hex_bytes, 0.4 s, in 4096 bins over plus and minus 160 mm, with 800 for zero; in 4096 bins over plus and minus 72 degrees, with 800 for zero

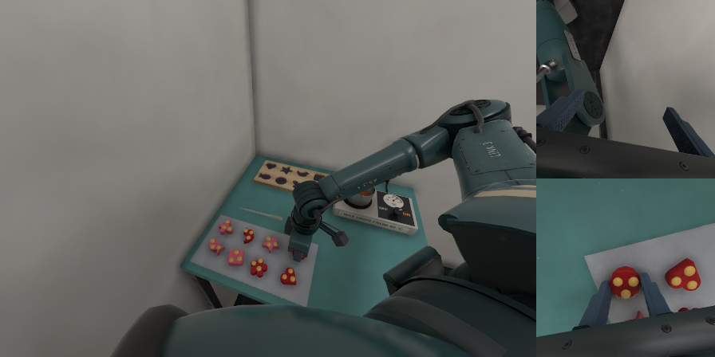R 88 516 271, 1 100 -1, -36 0 -93, 40. L -266 791 -202, -23 81 54, -94 -33 10, 110. Base. Head -27 43. Camera 1338, 0 68 74, 100 0 0

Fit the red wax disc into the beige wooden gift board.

7FD7FA7B5800800800AE1800800800800800800000800800800800800
